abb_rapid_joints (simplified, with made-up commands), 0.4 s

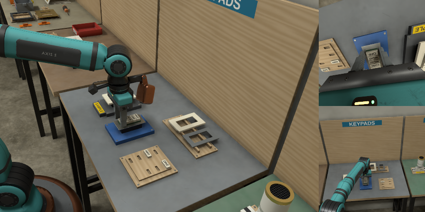R joints 37 -16 119 0 77 -20, 398 -256 64, 0 0 -100, 29 96 0, 41. Camera -109 -909 670, 61 57 -55, 70 -71 4
MoveAbsJ [37.2,-16.3,118.9,0.0,77.2,-20.4], v10, fine, tool0;
g_MoveTo 41.1;

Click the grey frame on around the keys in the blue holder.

MoveAbsJ [37.3,-16.1,117.8,0.0,78.0,-20.6], v20, fine, tool0;
g_MoveTo 44.7;
